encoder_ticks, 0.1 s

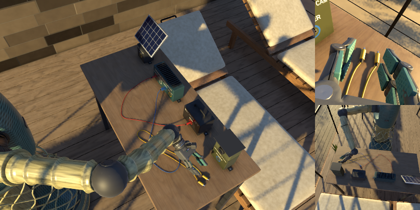R joints 116 44 32 92 57 77 127, 848 -576 73, 28 -77 -57, -94 -34 0, 52. Torso joints 646. Base. Camera 411 -889 1277, 31 50 -81, 86 -51 1
3371,2546,2412,3094,2692,2924,3491,52,646,0,0,2048

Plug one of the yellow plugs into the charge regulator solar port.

3362,2538,2405,3087,2675,2930,3502,28,646,0,0,2048
